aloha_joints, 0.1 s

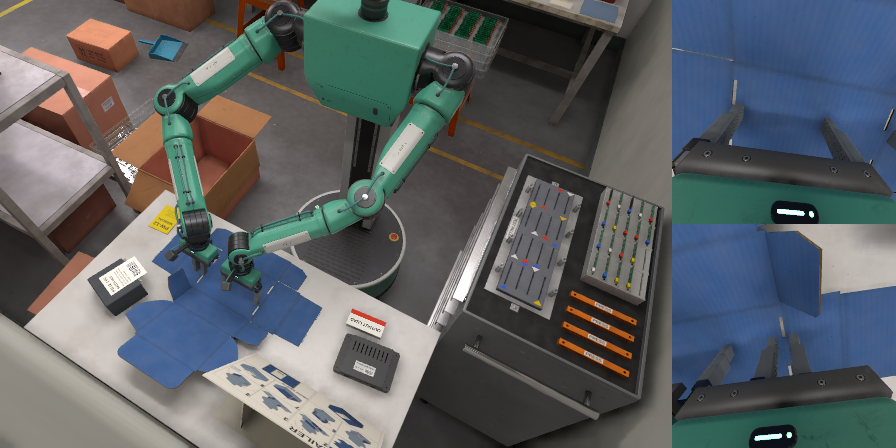R joints 60 38 -86 78 59 -64 51, 666 -265 41, 20 -3 -98, -9 -100 1, 17. L joints 59 -10 -87 40 53 -65 53, 672 -118 16, 21 -1 -98, -8 -100 0, 104. Torso joints 758. Base. Camera 1104 326 1249, -53 -19 -82, -41 91 5
[1.034, -0.183, -1.519, 0.698, 0.930, -1.139, 0.923, 0.95, 1.040, 0.658, -1.495, 1.354, 1.029, -1.121, 0.895, 0.15, 0.758, 0.000, 0.000, 0.000]

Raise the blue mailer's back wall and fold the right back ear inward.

[1.019, -0.214, -1.534, 0.632, 0.919, -1.120, 0.908, 0.95, 1.110, 0.630, -1.470, 1.269, 1.189, -1.207, 0.768, 0.42, 0.758, 0.000, 0.000, 0.000]
